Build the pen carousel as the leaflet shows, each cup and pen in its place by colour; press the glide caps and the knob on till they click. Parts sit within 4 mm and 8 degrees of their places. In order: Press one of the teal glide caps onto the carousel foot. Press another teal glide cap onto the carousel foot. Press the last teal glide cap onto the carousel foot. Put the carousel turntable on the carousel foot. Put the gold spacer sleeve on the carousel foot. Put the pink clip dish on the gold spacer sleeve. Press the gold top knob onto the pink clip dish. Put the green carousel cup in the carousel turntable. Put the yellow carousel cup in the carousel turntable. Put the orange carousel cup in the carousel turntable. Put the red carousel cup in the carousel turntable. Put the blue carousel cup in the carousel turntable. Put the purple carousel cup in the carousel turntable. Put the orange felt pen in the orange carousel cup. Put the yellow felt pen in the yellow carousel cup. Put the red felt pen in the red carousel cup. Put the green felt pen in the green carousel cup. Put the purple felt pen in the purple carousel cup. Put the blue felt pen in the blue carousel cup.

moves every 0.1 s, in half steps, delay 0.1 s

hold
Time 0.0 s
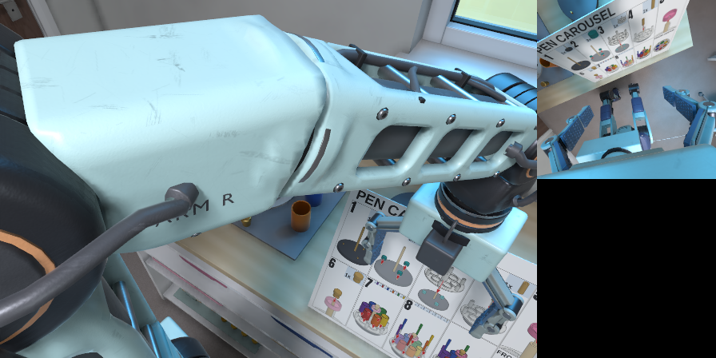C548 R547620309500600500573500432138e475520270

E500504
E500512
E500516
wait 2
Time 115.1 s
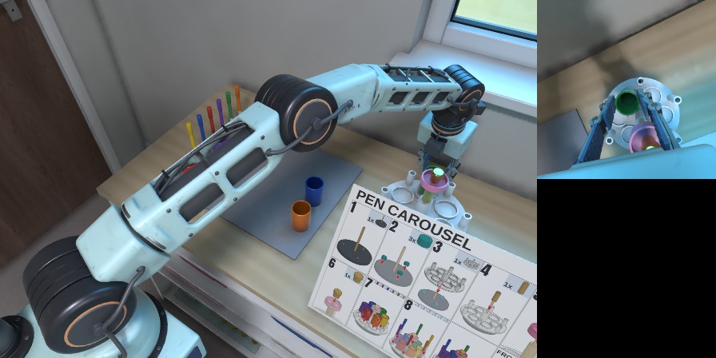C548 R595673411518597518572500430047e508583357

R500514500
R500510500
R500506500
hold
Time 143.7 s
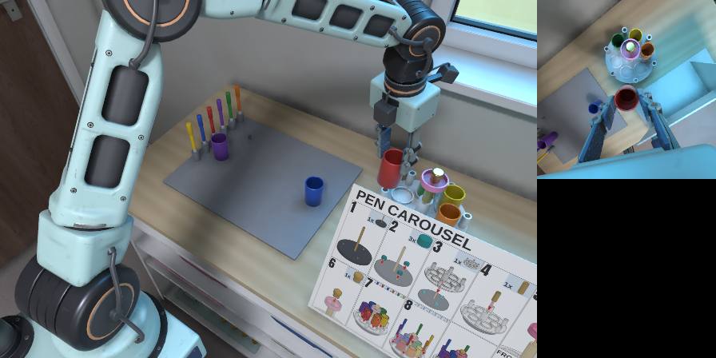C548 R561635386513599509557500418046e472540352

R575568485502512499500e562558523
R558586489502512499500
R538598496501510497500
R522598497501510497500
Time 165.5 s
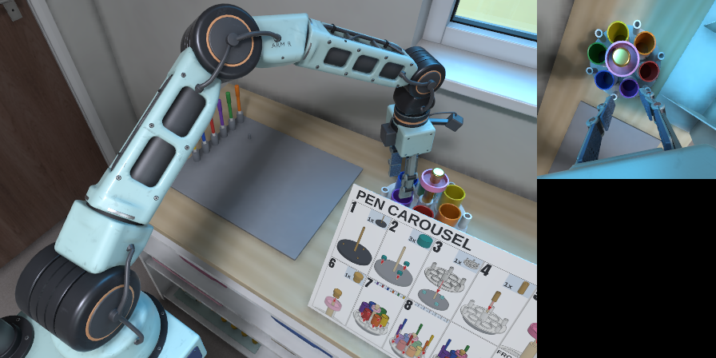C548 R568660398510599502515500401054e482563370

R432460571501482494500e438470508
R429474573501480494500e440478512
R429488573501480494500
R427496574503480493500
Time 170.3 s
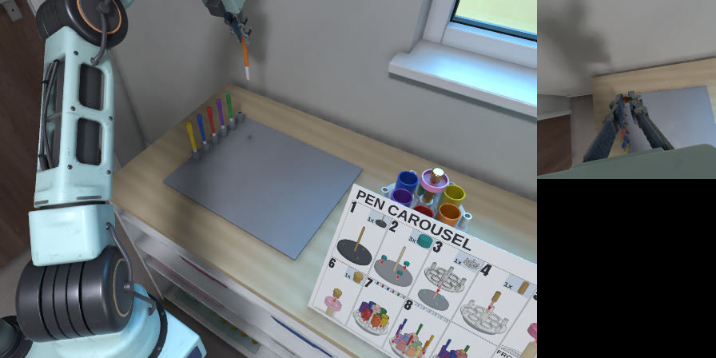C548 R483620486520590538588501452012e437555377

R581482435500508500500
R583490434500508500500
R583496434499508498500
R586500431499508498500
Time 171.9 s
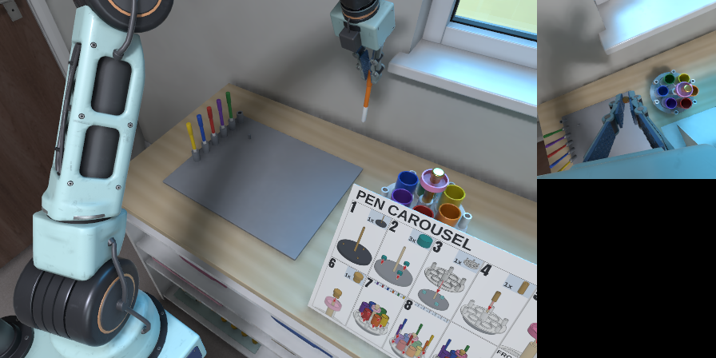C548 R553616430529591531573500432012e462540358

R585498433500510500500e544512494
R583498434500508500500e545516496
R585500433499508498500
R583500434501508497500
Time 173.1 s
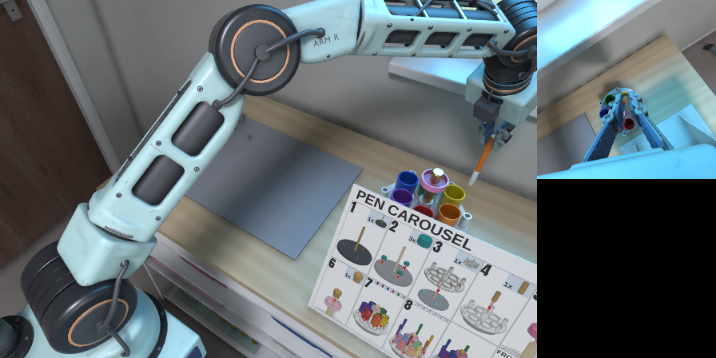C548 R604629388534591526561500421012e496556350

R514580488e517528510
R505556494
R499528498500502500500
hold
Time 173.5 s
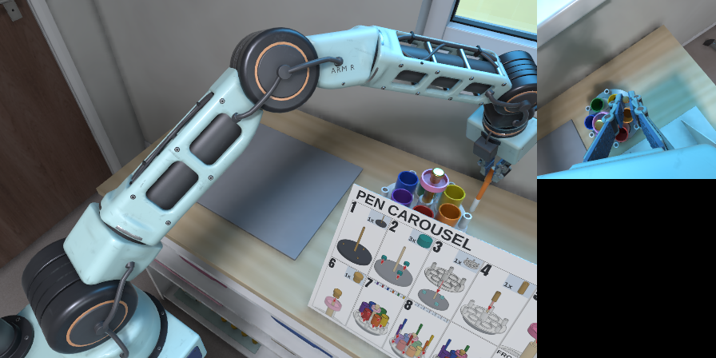C548 R608645385534591525559500419012e501562351

hold
hold
R501496502503500501500
R501494502504500499500
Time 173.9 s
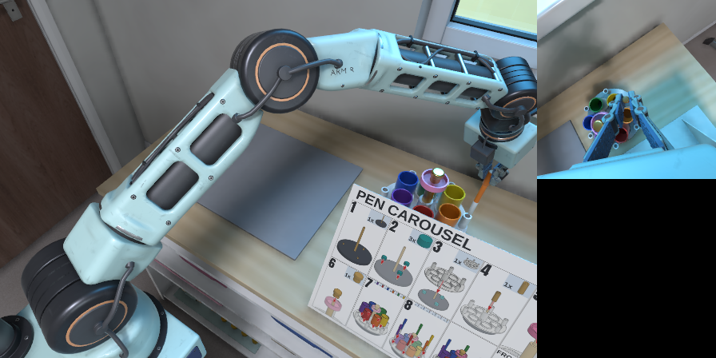C548 R608646385534591525558500419012e501562352

hold
hold
hold
hold
hold
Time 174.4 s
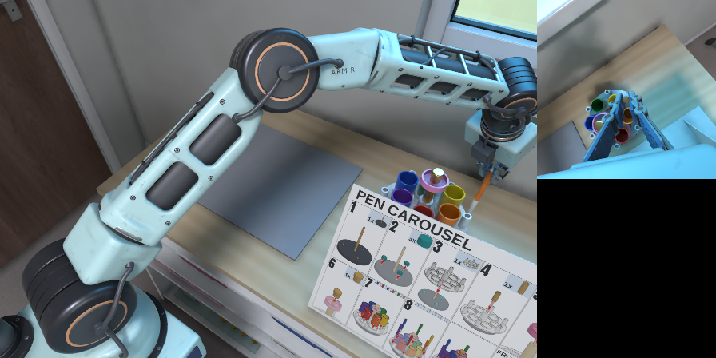C548 R608646385534590526558502419012e501562351

R502502499
hold
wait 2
R499506498
R497512499
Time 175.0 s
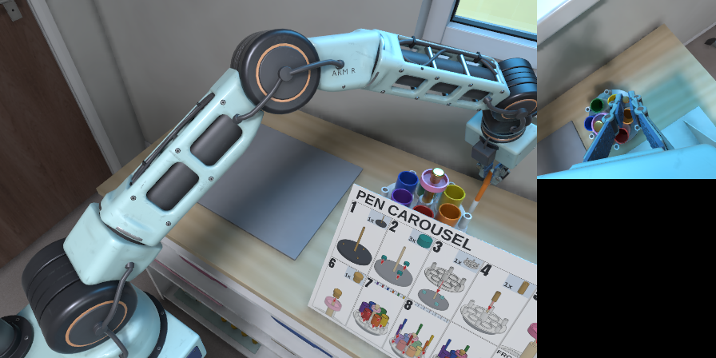C548 R609646385534590526558502419012e501562351

R498514501
R500512500
R500516500
R500520500
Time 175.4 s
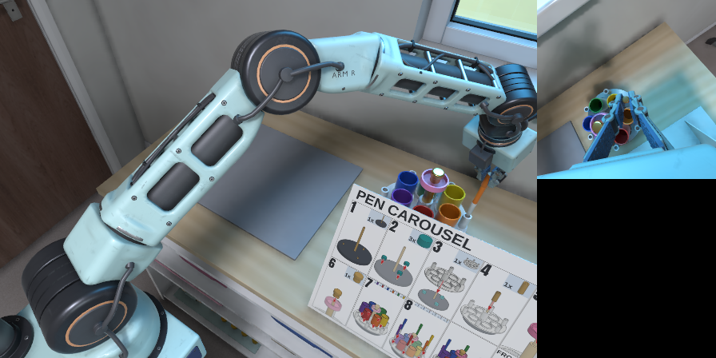C548 R608649385534590526558502419012e501562351

R500532500
R500542500
R500542500
R500532500
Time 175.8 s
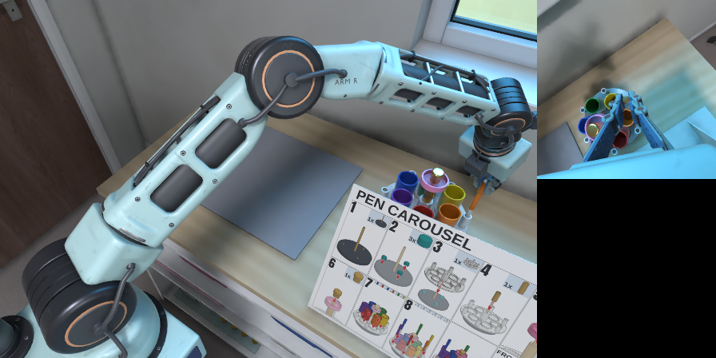C548 R608655385534590526558502419012e502565351

R497516499
hold
hold
hold
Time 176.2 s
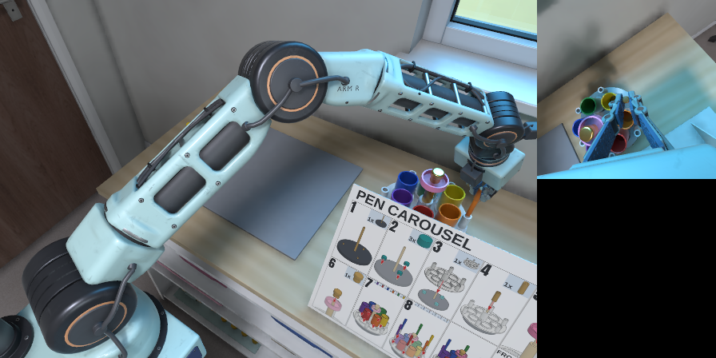C548 R608659385535590526558502418012e503566352

hold
R500500500501500502510
R500500500501500502507
hold
hold
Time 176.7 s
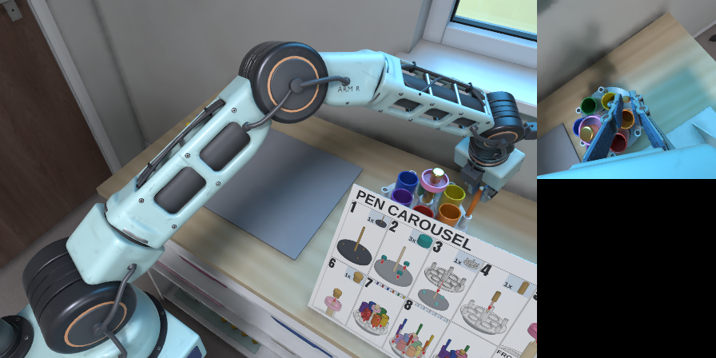C548 R608660385534590527558502418020e503566351

R501496502
R500474500
R500446500
R500416500500498500500
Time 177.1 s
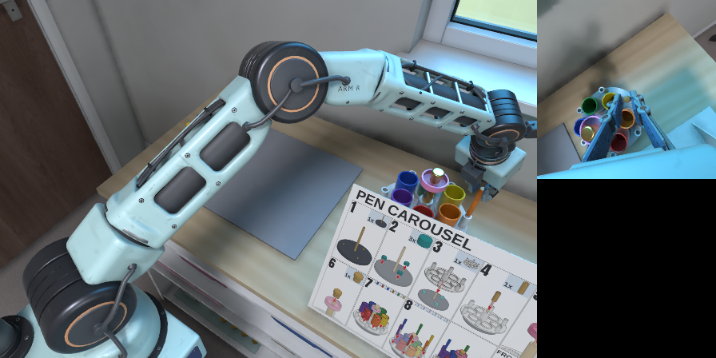C548 R608658385534590527558502419019e503565351

R498402501500494500500
R494392502500492500500
R485396503500492500500e478470493
R470400513499492498500e466462496
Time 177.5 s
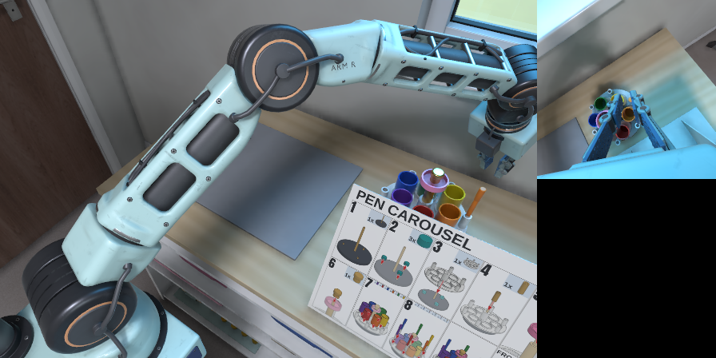C548 R607637386533590528561502421019e500558348

R453412520499492498500e456454496
R433432526500492500500e443446498
R418456532500490500500e432444500
R406482540500490500500e427446499
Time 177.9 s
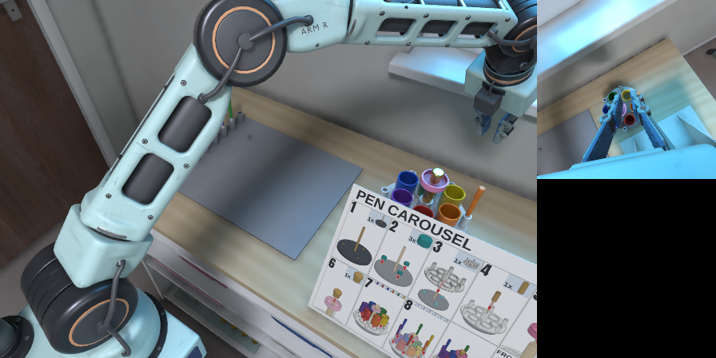C548 R598618389533590530565501424019e490548348

R403502539500490500500e427454496
R403516539500488500500e432460493
R403522539500488500500e438466491
R404526541501488502500
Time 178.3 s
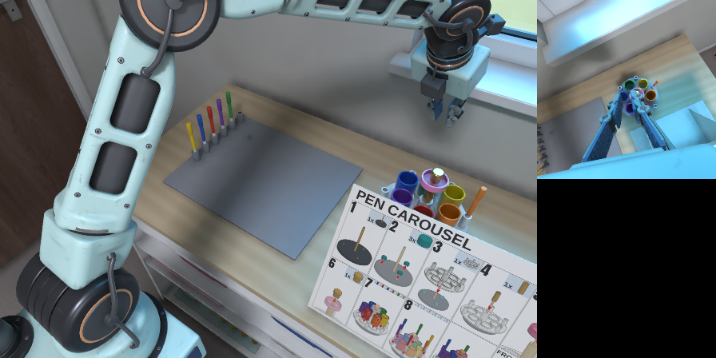C548 R577617398531589533571501430019e474537347

R404528541501488502500
R405528538500488500500
R403528539500488500500
R403528539500490500500
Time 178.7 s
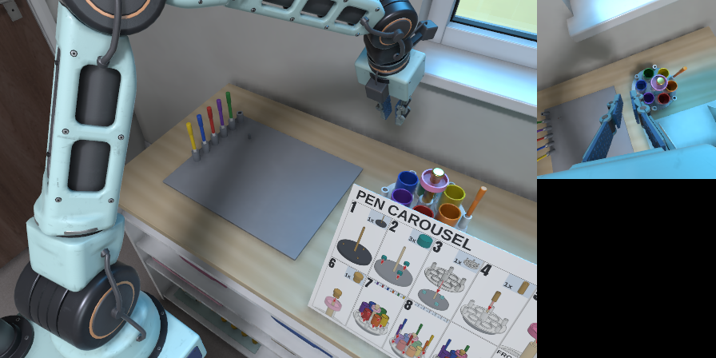C548 R556623407529589536577501437019e462531344

R405528538500488500503
R403526539500488500500
R403528539500488500500
R402528540503488501500e466494496
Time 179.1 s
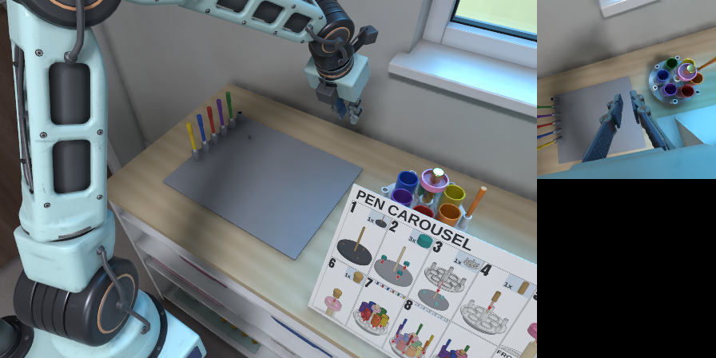C548 R532630416526588539583500444019e452527340

R406528540503488501504
R405528538500488500500
R403528539500488500500
R402528540500488500500
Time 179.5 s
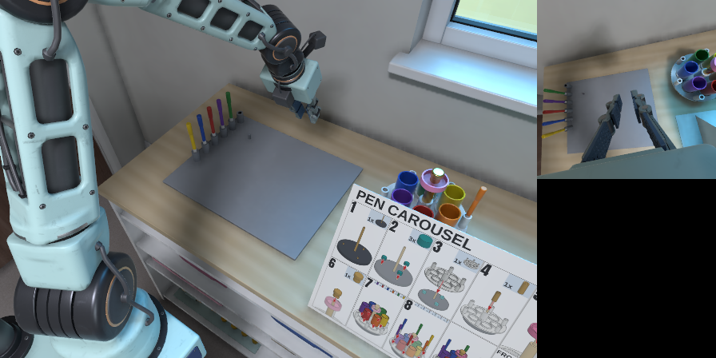C548 R514635423523588542587500451023e447527340

R403528539500488500500
R403528539503488501500
R403528539503488501500
R405526538500488500500
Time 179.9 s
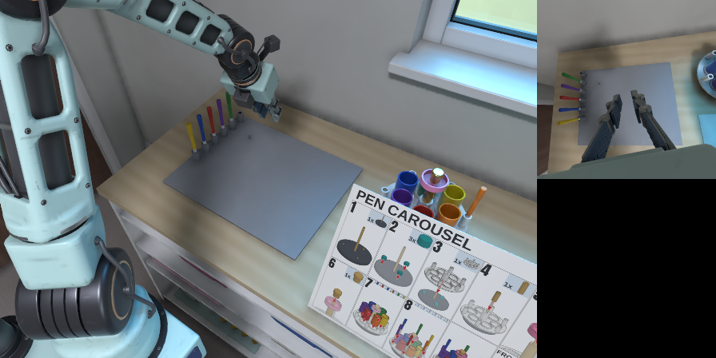C548 R493641432520587544591500459023e441527342

R403526539500490500500
R402528540503490501500
R403526539503490501500
R405526538500490500500
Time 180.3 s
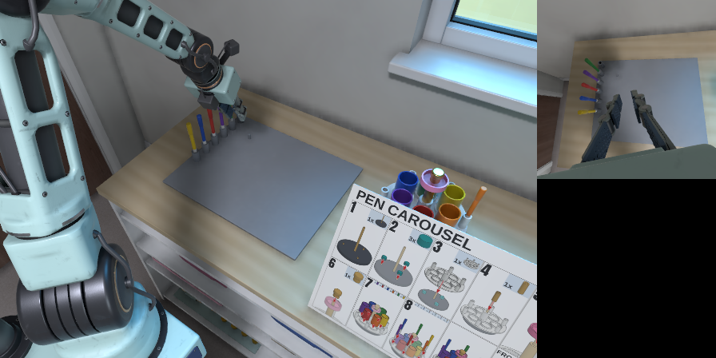C548 R472647441517587546594500466023e434530347

R402526540500490500500
R405528538502492499500e445526526
R410526535503494501500e444526524
R427520528501494502500
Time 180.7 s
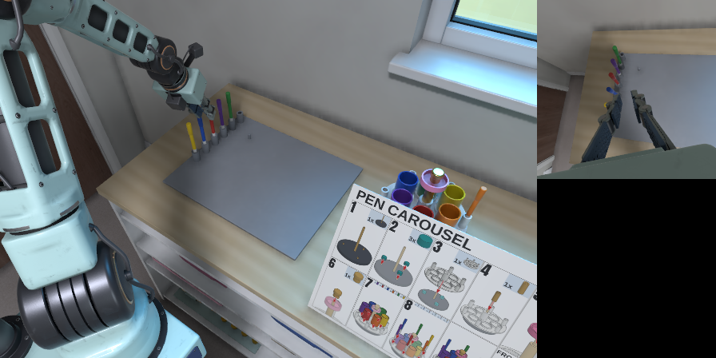C548 R451653449514587548596500472023e422535353

R447514522
R473508511500498500500
hold
hold
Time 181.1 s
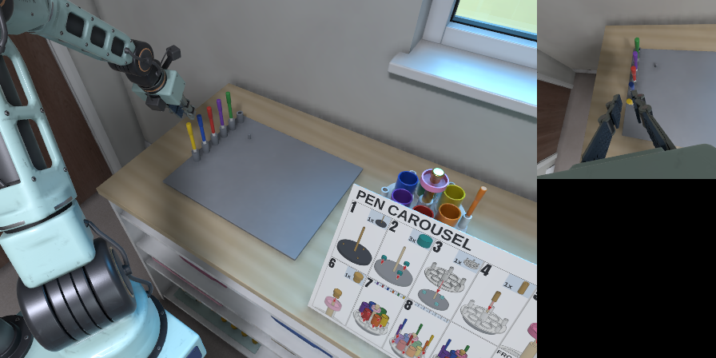C548 R439657454513587548597500475023e415538356

hold
R500528500
R501556497
R502558499
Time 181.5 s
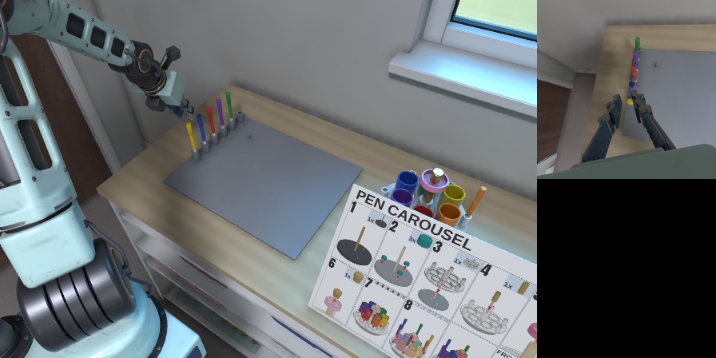C548 R439659454513587548597500475023e415539357

R500538500501500502485
R499518498
hold
R500500500
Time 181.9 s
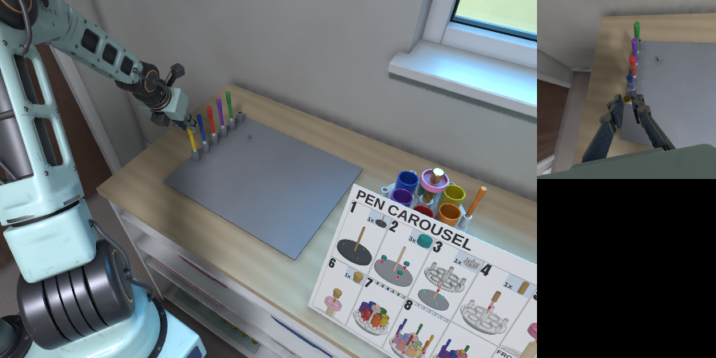C548 R439668453512587548597500475014e418542362

hold
hold
hold
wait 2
R500472500
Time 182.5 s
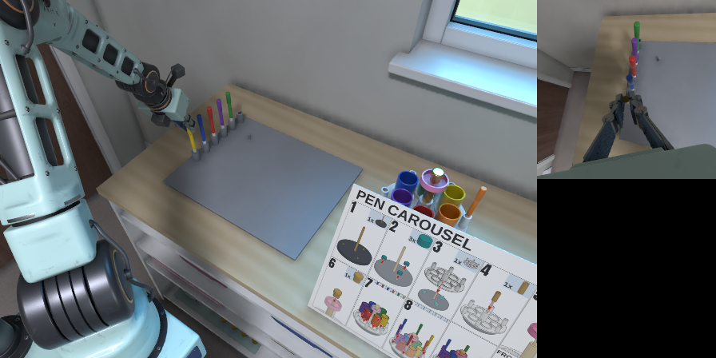C548 R439668453512587548597501475012e418542362

R500440500
R499412498
R502400499499504498500
R509392499499506498500
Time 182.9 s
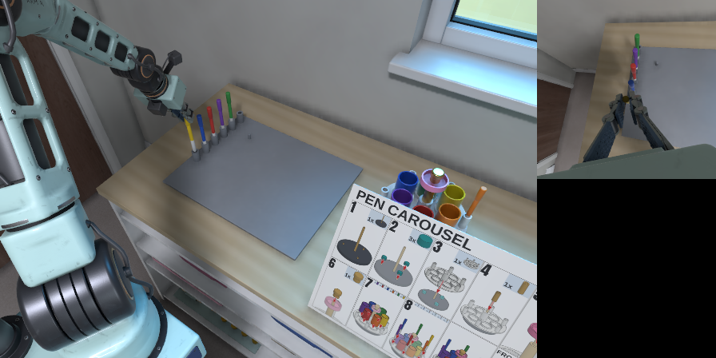C548 R439657453512587549597501475012e416538355

R517390496500508500500
R533396492502508499500
R550406488499508498500
R566418484500510500500e521480467
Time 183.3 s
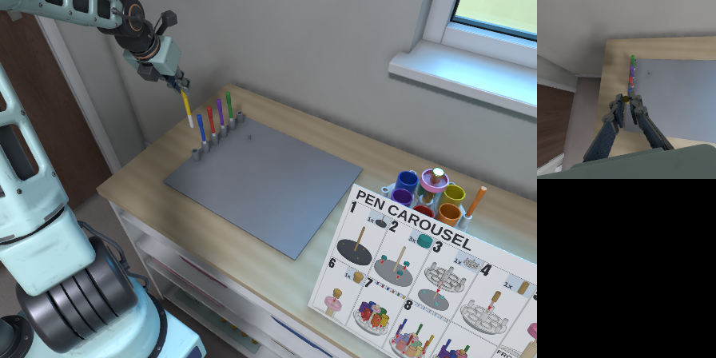C548 R443634452515587548596500470012e415531343

R583432480500510500500
R594452477500510500500
R603470473500512500500
R605486472499512498500
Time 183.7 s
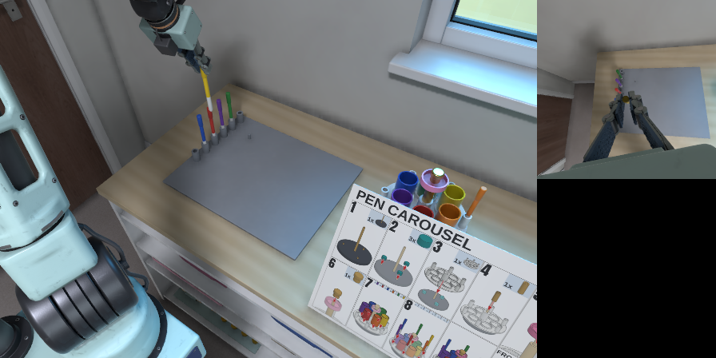C548 R460618448518587547593501464012e422527337

R607492473499510498500
R607496473500510500500
R606500474502512499500
R606500471501514497500e522506519
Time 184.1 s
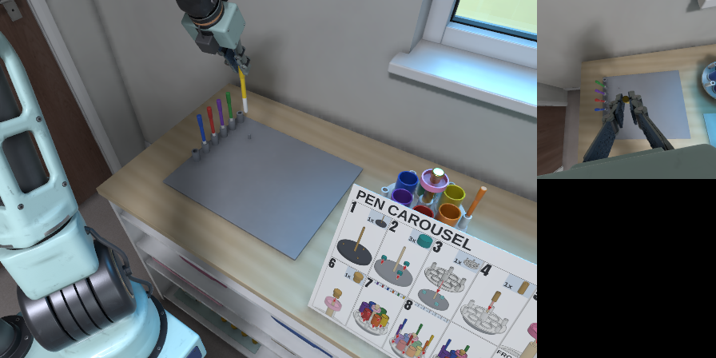C548 R483616442521587545590501457012e429526337

R605498472499512498500e523508523
R605498472500512500500e529508524
R607500473500514500500
R607498473501514497500
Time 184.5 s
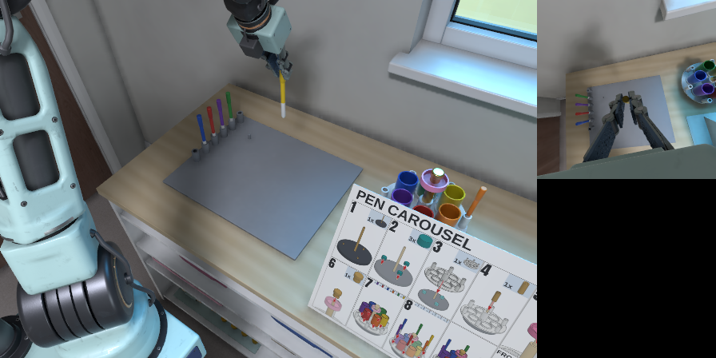C548 R506616436525587543586500448012e435527342

R607498473499512498500
R606498471500512500500
R608500470502512499500
R605498472502512499500e546522532
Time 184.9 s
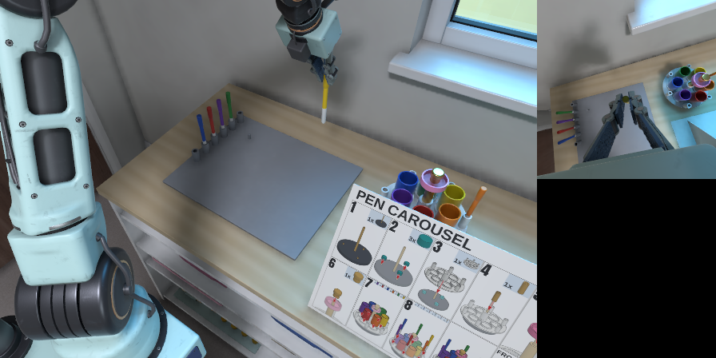C548 R530616430529587540580500440012e444530348

R607498473502512499500e550528534
R606500474499512498500
R606498471499512498500
R607496473502512499500
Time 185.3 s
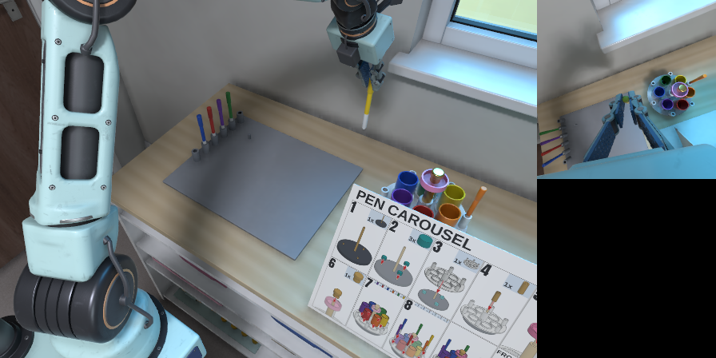C548 R553616424533587537575500433012e456536355

R605500472502512499500
R605504472501512497500
R607510473501510497500
R605520472502510499500
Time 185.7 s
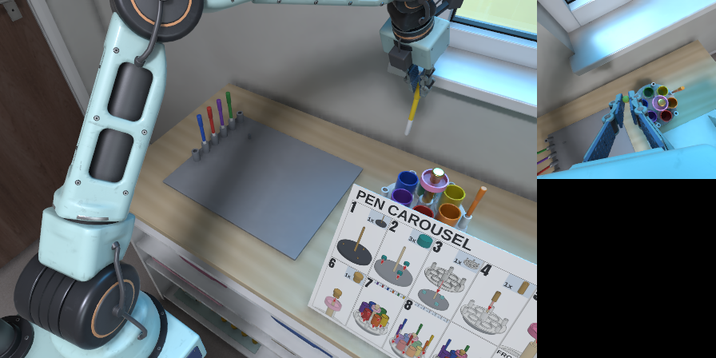C548 R576616418536587534568500427012e471544359

R600536473502510499500e576560509
R586556478502508499500
R575574483501508497500
R556588486501508497500
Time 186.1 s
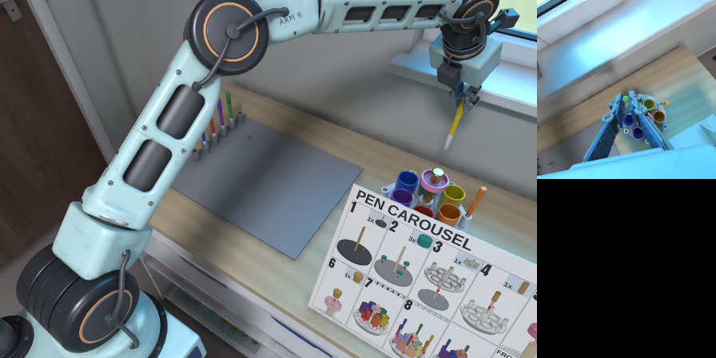C548 R599626411538587531563500422012e492561360

R536592492501508497500
R518580498502506499500
R506558498500504500500
R500530500
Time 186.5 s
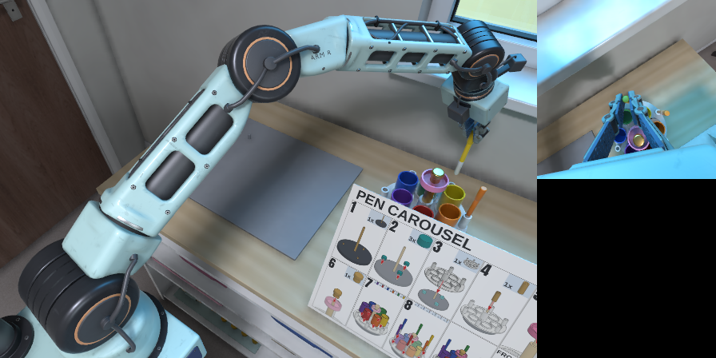C548 R606642410540587530559500419012e496567361

hold
R500500500
hold
hold
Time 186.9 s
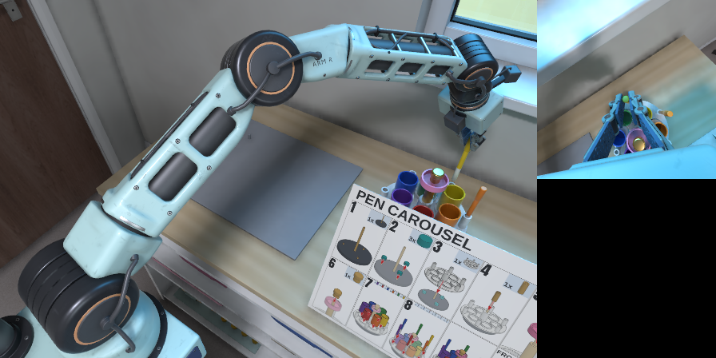C548 R606646410540587529558500419012e496569362

hold
R500506500
R501514497
R501516497
R500514500
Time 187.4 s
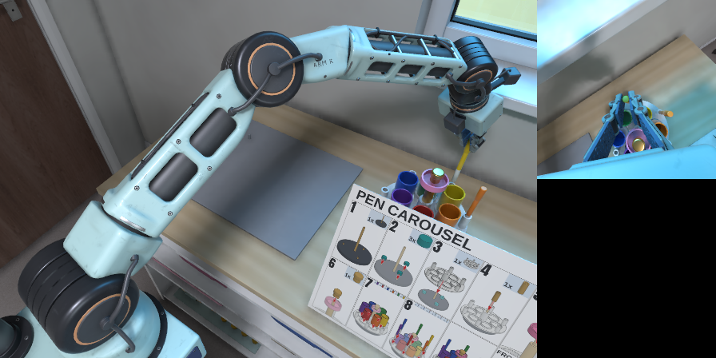C548 R607648409540587529558500419012e497569362

R498516501
R498522501
R498532501e500514510
R500542500
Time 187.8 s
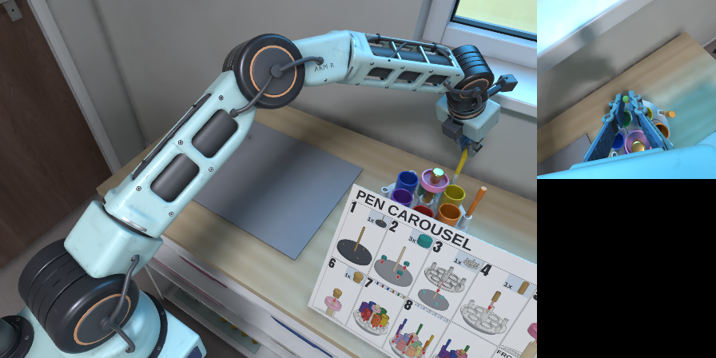C548 R606651409541587529558500419012e497570362

R500542500
R500530500
R500516500
R500506500
